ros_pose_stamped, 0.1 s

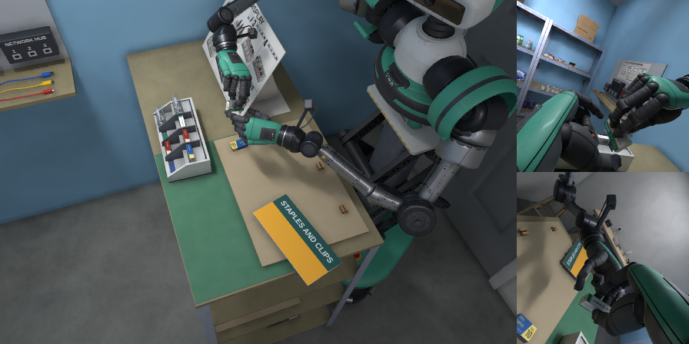R 515 -121 1070, 28 38 -88, -28 91 30, 9, tips 15 34 124, 24 58 126, 6 58 125, -10 42 56, -22 41 51. L 513 -91 1057, 26 -92 -29, -92 -14 -37, 41, tips 15 -8 125, 15 -84 125, 6 -43 74, -10 -42 63, -22 -40 57. Base. Camera 756 674 1926, -21 -53 -82, -94 34 3
right_pose: {position: {x: 0.5150, y: -0.1208, z: 1.0701}, orientation: {x: -0.113, y: 0.964, z: 0.176, w: 0.167}}
right_gripper: {position: 0.0090}
right_thumb: {thumb_x: 0.0150, thumb_y: 0.0337, thumb_z: 0.1240}
right_index: {index_x: 0.0237, index_y: 0.0576, index_z: 0.1258}
right_middle: {middle_x: 0.0060, middle_y: 0.0578, middle_z: 0.1253}
right_ring: {ring_x: -0.0104, ring_y: 0.0422, ring_z: 0.0563}
right_little: {little_x: -0.0218, little_y: 0.0414, little_z: 0.0515}
left_pose: {position: {x: 0.5129, y: -0.0911, z: 1.0566}, orientation: {x: 0.533, y: -0.603, z: 0.537, w: 0.255}}
left_gripper: {position: 0.0405}
left_thumb: {thumb_x: 0.0155, thumb_y: -0.0083, thumb_z: 0.1246}
left_index: {index_x: 0.0150, index_y: -0.0844, index_z: 0.1253}
left_middle: {middle_x: 0.0064, middle_y: -0.0434, middle_z: 0.0735}
left_ring: {ring_x: -0.0099, ring_y: -0.0419, ring_z: 0.0634}
left_little: {little_x: -0.0219, little_y: -0.0397, little_z: 0.0572}
base: {forward: 0.0000, left: 0.0000, turn_left: 0.000}

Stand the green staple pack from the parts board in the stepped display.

right_pose: {position: {x: 0.5234, y: -0.1288, z: 1.0753}, orientation: {x: -0.069, y: 0.975, z: 0.151, w: 0.144}}
right_gripper: {position: 0.0000}
right_thumb: {thumb_x: 0.0164, thumb_y: 0.0452, thumb_z: 0.1208}
right_index: {index_x: 0.0229, index_y: 0.0502, index_z: 0.1229}
right_middle: {middle_x: 0.0063, middle_y: 0.0528, middle_z: 0.1221}
right_ring: {ring_x: -0.0106, ring_y: 0.0425, ring_z: 0.0561}
right_little: {little_x: -0.0213, little_y: 0.0414, little_z: 0.0514}
left_pose: {position: {x: 0.5067, y: -0.0750, z: 1.0561}, orientation: {x: 0.534, y: -0.629, z: 0.520, w: 0.222}}
left_gripper: {position: 0.0402}
left_thumb: {thumb_x: 0.0155, thumb_y: -0.0079, thumb_z: 0.1246}
left_index: {index_x: 0.0150, index_y: -0.0846, index_z: 0.1253}
left_middle: {middle_x: 0.0064, middle_y: -0.0435, middle_z: 0.0740}
left_ring: {ring_x: -0.0099, ring_y: -0.0411, ring_z: 0.0641}
left_little: {little_x: -0.0209, little_y: -0.0397, little_z: 0.0592}
base: {forward: 0.0000, left: -0.0001, turn_left: -0.001}
